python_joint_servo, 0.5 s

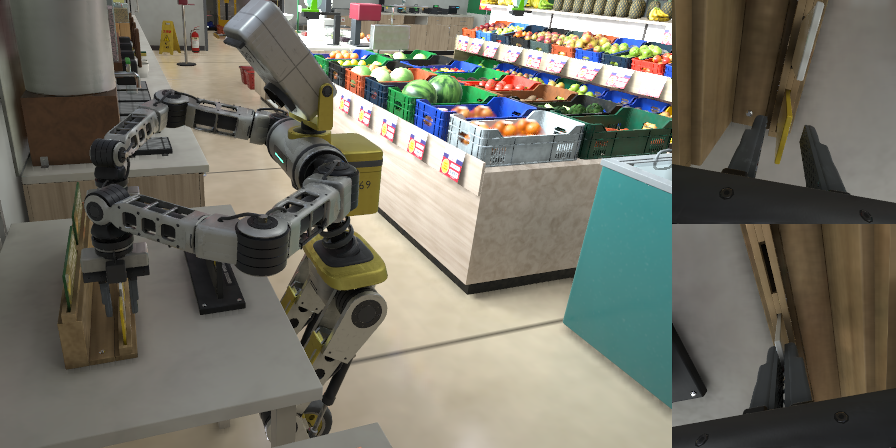R joints 103 16 -105 80 -76 81 -29, 488 -42 91, 0 0 -100, 100 1 0, 4. L joints 89 50 -85 92 -91 94 -48, 485 262 90, 0 0 -100, -100 -1 0, 34. Torso joints 388. Base. Camera 434 1221 677, -33 -85 -41, -94 34 5
right.servo_j([1.794, 0.273, -1.836, 1.396, -1.319, 1.411, -0.509])
right.gripper.move(0.004)
left.servo_j([1.547, 0.871, -1.480, 1.598, -1.585, 1.645, -0.838])
left.gripper.move(0.034)
torso.move(0.388)
base.move(0.000, 0.000, 0.000)

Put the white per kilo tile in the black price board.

right.servo_j([1.920, 0.331, -1.759, 1.526, -1.237, 1.518, -0.429])
right.gripper.move(0.000)
